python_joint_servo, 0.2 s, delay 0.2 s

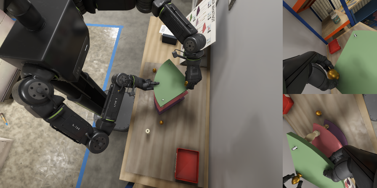R joints 32 28 -74 123 -9 -77 -115, 463 -2 234, 95 31 2, 2 1 -100, 7, tips 13 30 104, 19 49 105, 6 49 105, -9 36 47, -18 35 42. L joints 84 20 -97 64 112 -49 -40, 612 13 263, 0 1 -100, -28 96 1, 25, tips 13 -21 105, 20 -60 105, 5 -58 105, -8 -34 55, -18 -32 50. Torso joints 925. Base. Camera 491 -308 941, -14 32 -94, 98 17 -8
right.servo_j([0.561, 0.488, -1.295, 2.151, -0.160, -1.344, -2.015])
right.gripper.move(0.007)
right.move_thumb(0.013, 0.030, 0.104)
right.move_index(0.019, 0.049, 0.105)
right.move_middle(0.006, 0.049, 0.105)
right.move_ring(-0.009, 0.036, 0.047)
right.move_little(-0.018, 0.035, 0.042)
left.servo_j([1.473, 0.345, -1.686, 1.109, 1.950, -0.863, -0.701])
left.gripper.move(0.025)
left.move_thumb(0.013, -0.021, 0.105)
left.move_index(0.020, -0.060, 0.105)
left.move_middle(0.005, -0.058, 0.105)
left.move_ring(-0.008, -0.034, 0.055)
left.move_little(-0.018, -0.032, 0.050)
torso.move(0.925)
base.move(0.000, 0.000, 0.000)

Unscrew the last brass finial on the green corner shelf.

right.servo_j([0.561, 0.488, -1.296, 2.151, -0.161, -1.343, -2.015])
right.gripper.move(0.000)
right.move_thumb(0.015, 0.050, 0.096)
right.move_index(0.018, 0.041, 0.101)
right.move_middle(0.004, 0.041, 0.101)
right.move_ring(-0.009, 0.036, 0.046)
left.servo_j([1.460, 0.335, -1.661, 1.078, 1.977, -0.900, -0.783])
left.gripper.move(0.007)
left.move_thumb(0.013, -0.023, 0.104)
left.move_index(0.020, -0.054, 0.105)
left.move_middle(0.005, -0.056, 0.105)
left.move_ring(-0.008, -0.033, 0.054)
left.move_little(-0.018, -0.033, 0.049)
